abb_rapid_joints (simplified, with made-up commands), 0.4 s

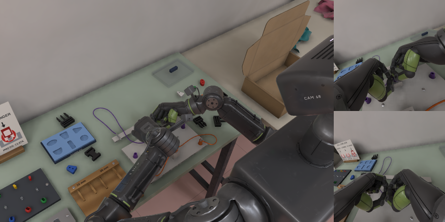R joints 17 13 -24 109 39 -67 53, 466 8 51, -11 78 -61, 99 1 -17, 0, tips 18 41 105, 19 51 108, 7 45 62, -10 43 55, -22 42 50. L joints 40 30 -65 118 9 -75 82, 464 20 36, 17 -32 -93, -99 -6 -16, 0, tips 17 -38 106, 19 -53 108, 7 -45 62, -10 -43 56, -22 -42 51. Torso joints 393. Base. Camera -49 461 901, 48 -47 -74, -63 -77 8
T_ROB_R: MoveAbsJ [16.6,12.9,-23.6,108.5,39.4,-67.0,52.6], v10, fine, tool0;
T_ROB_R: g_MoveTo 0.0;
T_ROB_R: Set_thumb [17.6,41.2,105.3];
T_ROB_R: Set_index [19.2,51.4,107.7];
T_ROB_R: Set_middle [6.8,45.4,62.2];
T_ROB_R: Set_ring [-9.8,42.6,55.5];
T_ROB_R: Set_little [-22.0,41.7,50.5];
T_ROB_L: MoveAbsJ [39.9,29.8,-65.2,117.7,8.8,-75.3,82.1], v10, fine, tool0;
T_ROB_L: g_MoveTo 0.0;
T_ROB_L: Set_thumb [17.4,-38.3,106.3];
T_ROB_L: Set_index [19.3,-52.5,108.0];
T_ROB_L: Set_middle [6.6,-45.1,62.4];
T_ROB_L: Set_ring [-9.8,-43.0,56.5];
T_ROB_L: Set_little [-21.8,-42.1,51.3];
Set_torso [393.4];
Set_base [0.0,0.0,0.0];

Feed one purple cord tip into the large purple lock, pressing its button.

T_ROB_R: MoveAbsJ [16.4,12.9,-23.6,108.4,39.4,-66.8,52.4], v10, fine, tool0;
T_ROB_R: Set_thumb [18.1,44.9,104.2];
T_ROB_R: Set_index [20.0,46.2,105.1];
T_ROB_R: Set_middle [6.8,45.0,62.8];
T_ROB_R: Set_ring [-10.1,42.9,56.2];
T_ROB_R: Set_little [-21.6,41.7,50.3];
T_ROB_L: MoveAbsJ [40.0,29.3,-65.2,117.6,8.8,-75.6,82.1], v10, fine, tool0;
T_ROB_L: g_MoveTo 0.2;
T_ROB_L: Set_thumb [19.5,-52.9,97.7];
T_ROB_L: Set_index [22.1,-38.3,97.5];
T_ROB_L: Set_middle [6.6,-45.2,62.3];
T_ROB_L: Set_ring [-10.2,-42.7,55.8];
T_ROB_L: Set_little [-21.0,-41.5,51.5];
Set_base [0.0,0.2,0.0];
